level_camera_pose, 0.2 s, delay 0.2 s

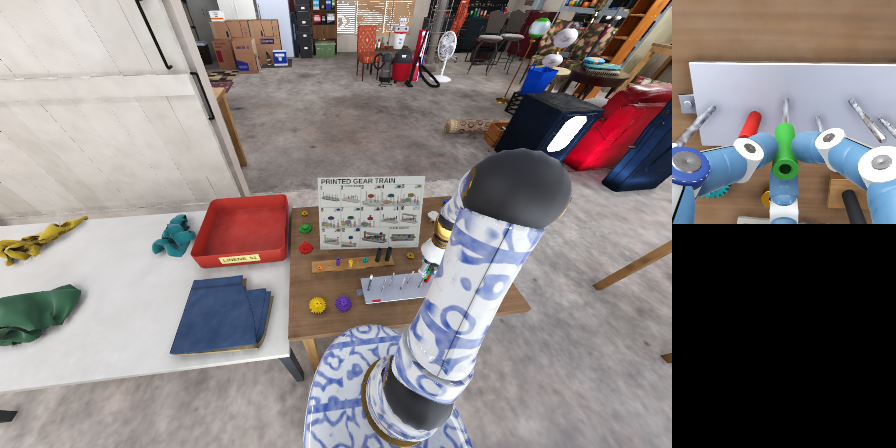R 306 650 392, 3 100 -3, -92 4 39, 11, tips 0 -13 147, 12 7 146, -11 6 146. Base. Camera 779, 0 73 68, 100 0 0
R576662348503600497408504539011t500500500i500500500m500500500 B500500500

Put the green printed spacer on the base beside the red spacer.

R577676348503600497408504539000t500508496i491495495m508494495
